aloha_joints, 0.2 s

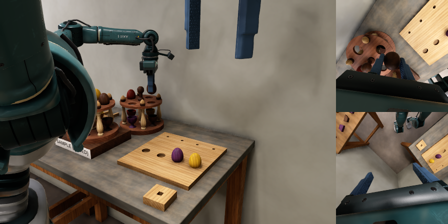R joints 6 134 27 111 -37 98 -146, 297 -291 456, 0 0 -100, 0 100 0, 110. L joints 111 62 -115 79 -79 86 -15, 499 435 208, 0 0 -100, -50 -87 1, 41. Torso joints 457. Base. Camera 67 -613 492, 41 85 -33, 90 -44 -1
[1.943, 1.075, -2.009, 1.377, -1.374, 1.501, -0.267, 0.38, 0.100, 2.343, 0.472, 1.930, -0.638, 1.713, -2.553, 1.00, 0.457, 0.000, 0.000, 0.000]

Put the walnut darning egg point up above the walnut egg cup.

[1.889, 1.065, -2.007, 1.252, -1.379, 1.473, -0.379, 0.30, 0.100, 2.343, 0.471, 1.930, -0.639, 1.713, -2.553, 1.00, 0.457, 0.000, 0.000, 0.000]
